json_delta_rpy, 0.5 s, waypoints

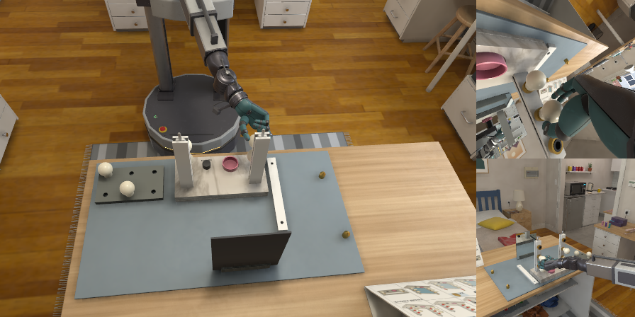R 801 268 163, 100 3 7, 1 87 -49, 49, tips 15 16 122, 24 80 123, 7 79 123, -9 31 79, -18 32 70. Base. Camera 1414 148 973, -56 6 -83, 4 100 5

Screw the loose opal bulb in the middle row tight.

{"arm": {"position": {"x": -0.1, "y": 0.2, "z": -0.2}, "rotation": {"roll": 0.0, "pitch": -0.1, "yaw": -0.4}, "grip": 0.44, "thumb": {"thumb_x": 0.0, "thumb_y": -1.5, "thumb_z": 0.0}, "index": {"index_x": 0.0, "index_y": -11.0, "index_z": 0.0}, "middle": {"middle_x": 0.0, "middle_y": -8.9, "middle_z": 0.0}, "ring": {"ring_x": -0.1, "ring_y": 0.2, "ring_z": -0.4}, "little": {"little_x": 0.5, "little_y": 0.4, "little_z": 0.2}}, "base": {"forward": 0.0, "left": -0.1, "turn_left": 0.0}}
